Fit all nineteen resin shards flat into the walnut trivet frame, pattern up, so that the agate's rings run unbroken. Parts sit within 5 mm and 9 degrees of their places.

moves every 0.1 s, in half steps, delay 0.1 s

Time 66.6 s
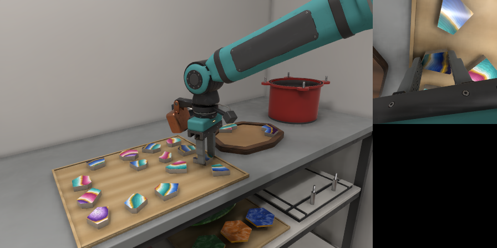C520 R509588417500600500445500417044

hold
hold
hold
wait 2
R501488498
R502476501
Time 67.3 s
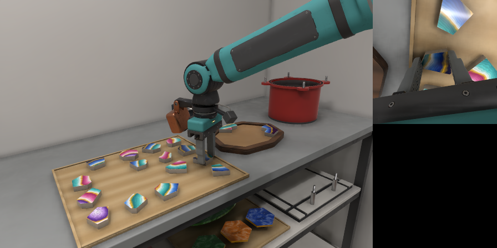C520 R509588417500600500445500417044

R507464505500508500500
R514460512500518500500
R529462529500542500500
R543468546500566500500
R559478567500592500500
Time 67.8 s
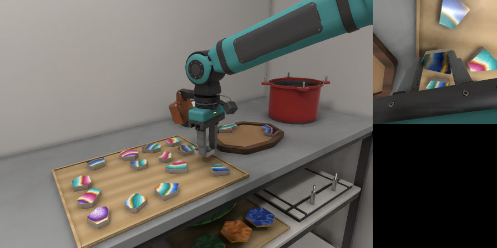C520 R512580420500600500432500427044

R569486576501608498500
R575492582501618498500
R576496583501620498500
R576498583501620498500
R578500585501618498500
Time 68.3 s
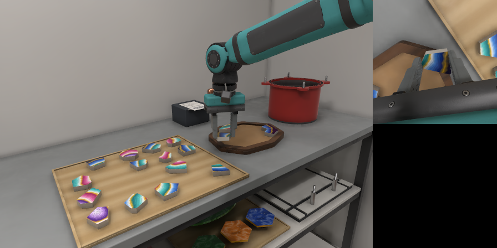C520 R525578436499600499400499495044

R578500585502618497500
R576498583501618498500
R575498585501620498500
R575498585501620498500
R576500583499620497500
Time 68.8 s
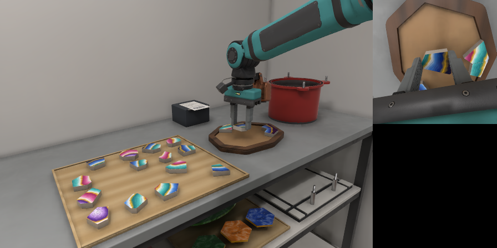C520 R542578455499600500436500577044

R575502582499618497500
R569504576501608498500
R560508565501594498500
R542508545501566498500
R525510527500540500500
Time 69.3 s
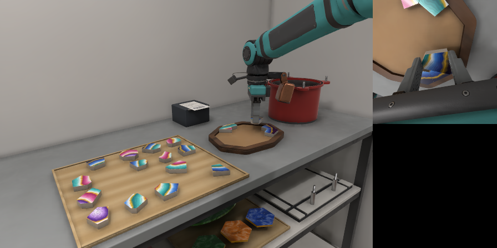C520 R559579475499600500525500597044

R511508512500518500500
R505506503
R501502498
hold
hold
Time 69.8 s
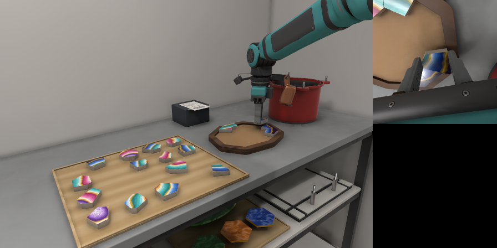C520 R561581477500600500537500593044

hold
hold
hold
R498496496
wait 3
R499502497
R501504496
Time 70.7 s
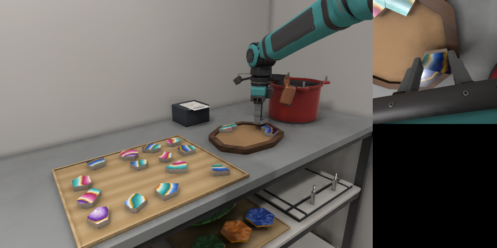C520 R561581477500600500537500593044

R501508496
R502508497
R501510498
R501510498
R501510498
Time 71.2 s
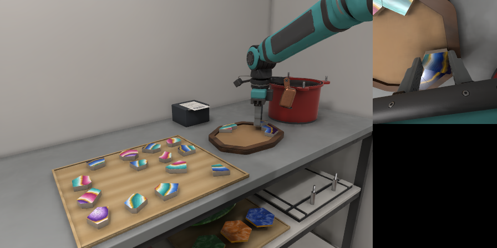C520 R561583477500600500536500593044

R501508498
R503506499
R503506499
R503504499
hold
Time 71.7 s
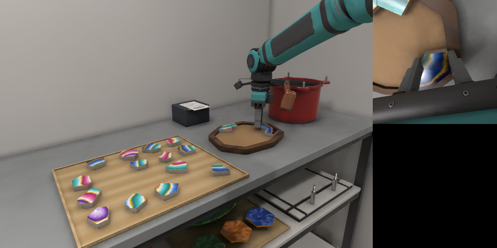C520 R561586477500600500536500593044

R501500498
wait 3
R498498499500500500510
R498498499500500500505
hold
hold
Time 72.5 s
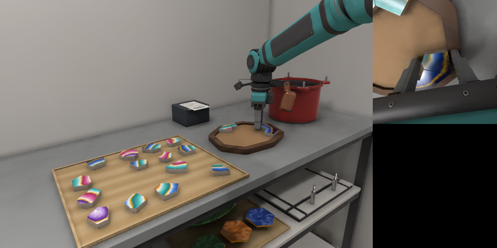C520 R561586477500600500536500593052

hold
hold
R501488498
R501480496
R495470489500498500500
R487466477500496500500
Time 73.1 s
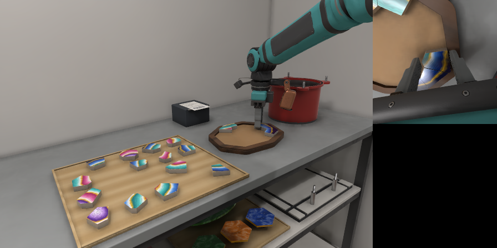C520 R561584477500600500536501593049

R470468448501490498500
R453474417501484498500
R433482385500478500500
R423486368501474503500
R418492357499474502500
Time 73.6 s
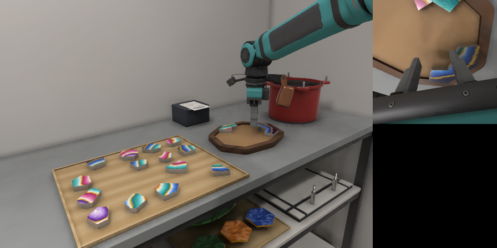C520 R552579461500600500526500597049

R415496355500474500500
R415500355500474500500
R415500355499472502500
R417500356499472502500
R418502357497472501500
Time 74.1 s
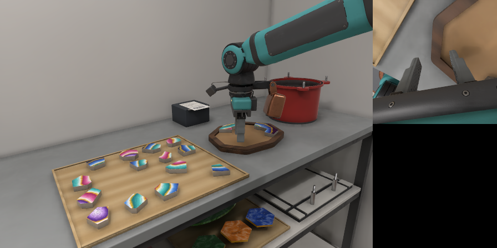C520 R531578426501600501503499600049

R425508369497476501500
R435512386496478502500
R453514420498484503500
R472514449
R487516477
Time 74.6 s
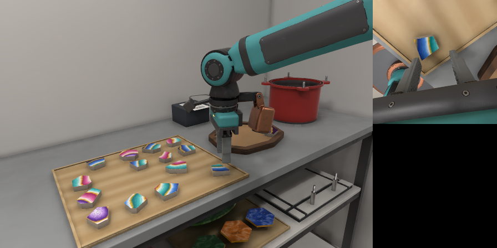C520 R518581403500600501488499599049

R496514492497498501500
hold
hold
R501498498
hold
hold
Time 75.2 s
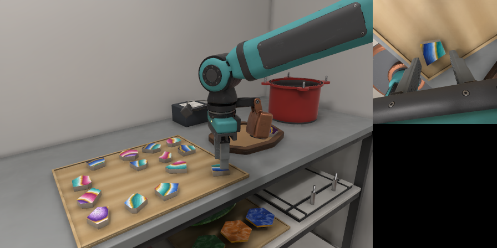C520 R517583402500600500488500599049

hold
hold
hold
R503498499
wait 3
R501506498
R501516498
R501522498
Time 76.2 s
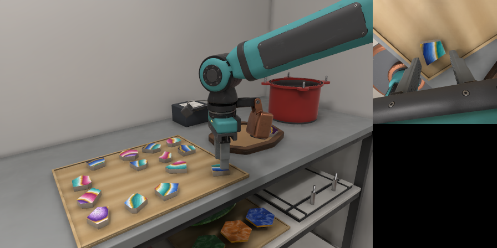C520 R518583402500600500488500599049

R501520498
R503512499
R503506499
hold
hold
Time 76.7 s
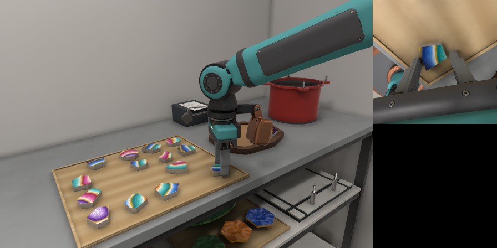C520 R518588402500600500488500599049

R500498500500500500460
R500498500500500500460
R501498498500500500461
R501498498
hold
hold
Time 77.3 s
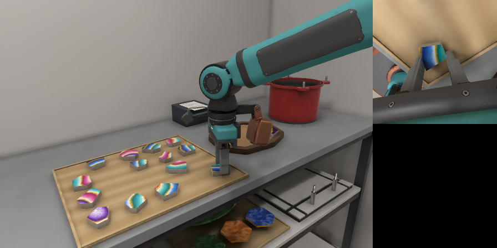C520 R518588402500600500488500599037

R501488498
R503476499
R504464505502494501500
R509460516502484501500
R517464538500462500500
R528470562500440500500
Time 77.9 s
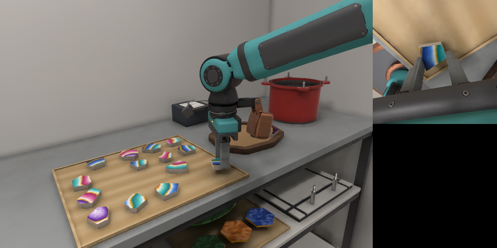C520 R518583403500600500484500599037

R539480585500420500500
R544486595503410499500
R547492602503402499500
R547496605503400499500
R549498606503398499500
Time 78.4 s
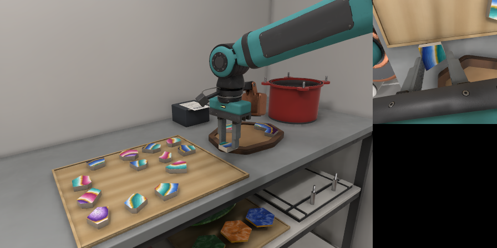C520 R526578421500600499431500572037

R551498607503398499500
R551498607503396499500
R551498610503394499500
R550500611503392499500
R552500613503392499500
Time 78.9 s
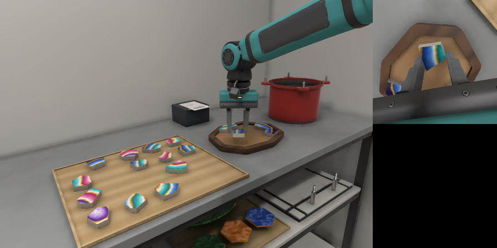C520 R537578448499600500400499491037

R552500613501392498500
R553500611501392498500
R547502605501398498500
R542506594503408499500
R532508570503430499500
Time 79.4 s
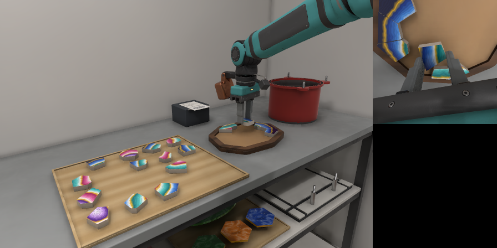C520 R547578471500600500434500425037

R523508545503454499500
R511508522501476498500
R504506508
R500504500
R499502497
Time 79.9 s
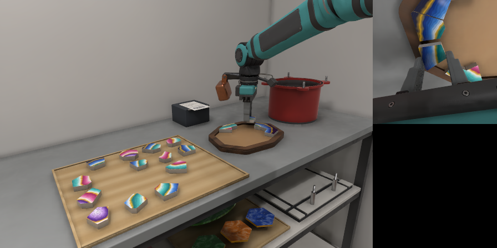C520 R552581482500600500464501407037

hold
hold
hold
R501500498
R502502497
R502506497
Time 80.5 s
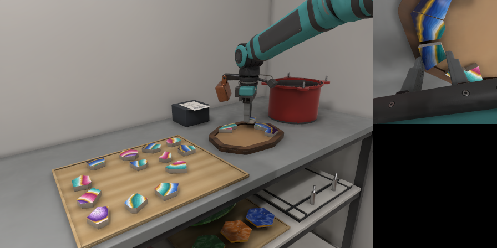C520 R552581482500600500464501407037

R501508496
R499510497
R498510499
R500510500
R503508499
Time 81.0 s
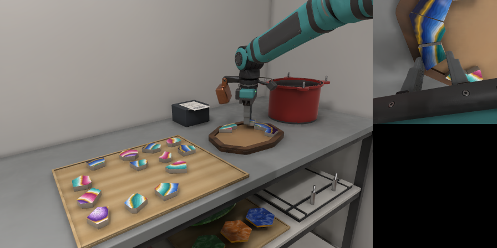C520 R552584481500600500464501407037

R503508499
R503506499
R503504499
R503502499
hold
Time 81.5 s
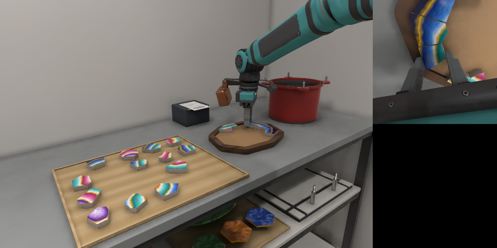C520 R552586482500600500464500407037

hold
hold
R501498498502500501510
R501498498502500501505
hold
hold
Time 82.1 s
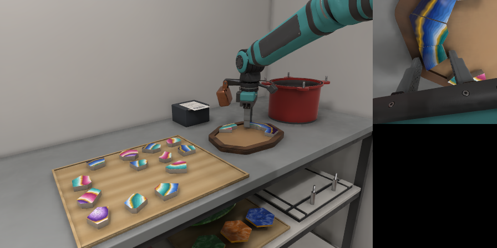C520 R553586482500600501464500407047

R498498499
hold
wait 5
R499496497
hold
hold
